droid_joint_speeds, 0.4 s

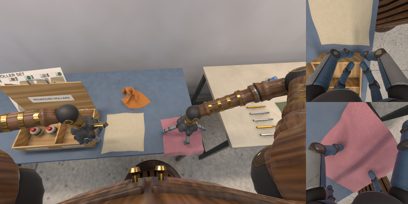R joints 52 79 -143 123 46 -56 -89, 393 -237 18, -1 0 -100, -100 1 1, 121, tips 0 -68 179, 146 0 157, 0 73 179, -146 0 157. L joints 78 86 -131 141 -126 69 -64, 359 321 158, 0 -1 -100, -71 -71 1, 33, tips 0 27 179, 27 0 179, 0 -26 178, -27 0 179. Torso joints 494. Base. Camera 103 -3 923, 52 -4 -86, -7 -100 0

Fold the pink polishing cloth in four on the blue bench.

[0.06, -0.04, 0.06, -0.02, 0.04, -0.06, -0.10, 0.29, 0.000, 0.002, 0.001, 0.000, 0.000, 0.000, 0.001, -0.013, -0.001, 0.000, 0.000, 0.000, 0.00, 0.00, 0.00, 0.00, 0.00, 0.00, 0.00, 0.83, 0.000, 0.000, 0.000, 0.000, 0.000, 0.000, 0.000, 0.000, 0.000, 0.000, 0.000, 0.000, -0.002, 0.000, 0.000, 0.000]
